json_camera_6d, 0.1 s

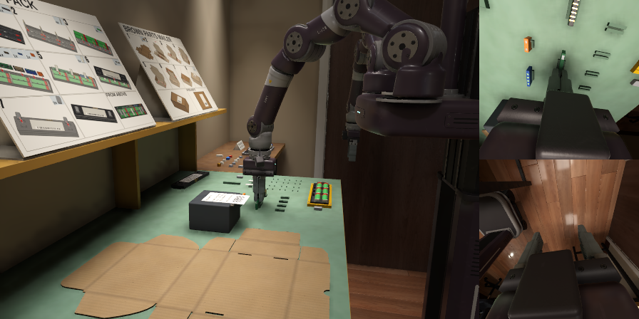R 499 -13 1658, -1 98 22, 22 -21 95, 72. L 61 117 1162, -1 98 20, 97 5 -23, 5. Base. Camera 384, 1 -98 -21
{"right": {"position": [0.499, -0.013, 1.658], "rotation": [-0.976, -0.054, 0.211, 0.217, -0.212, 0.953], "gripper": 0.072}, "left": {"position": [0.061, 0.117, 1.162], "rotation": [0.238, -0.197, 0.951, 0.971, 0.054, -0.232], "gripper": 0.005}, "base": [0.000, 0.000, 0.000]}

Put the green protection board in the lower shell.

{"right": {"position": [0.499, -0.013, 1.658], "rotation": [-0.976, -0.055, 0.210, 0.217, -0.213, 0.953], "gripper": 0.072}, "left": {"position": [0.064, 0.108, 1.161], "rotation": [0.238, -0.197, 0.951, 0.971, 0.054, -0.232], "gripper": 0.000}, "base": [0.000, 0.000, 0.000]}
